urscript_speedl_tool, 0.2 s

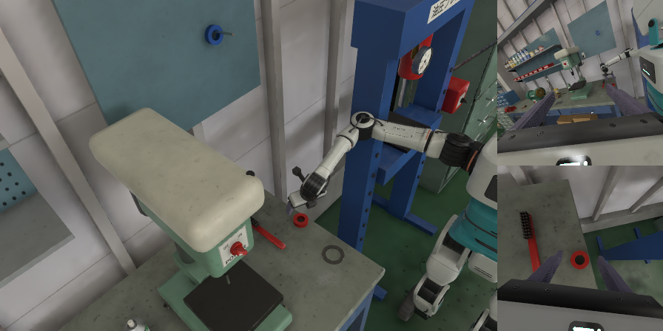R 89 1159 959, -15 91 38, 92 -1 38, 87. L 790 771 290, -91 7 40, 40 23 89, 128. Camera 2107, -7 69 72, 100 10 0

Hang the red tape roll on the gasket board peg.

speedl(in_tool([-0.045, 0.013, 0.045, -0.02, -0.11, 0.06]), a=5) # right
rq_move(82) # right
speedl(in_tool([0.000, 0.000, 0.000, 0.00, 0.00, 0.00]), a=5) # left
rq_move(0) # left
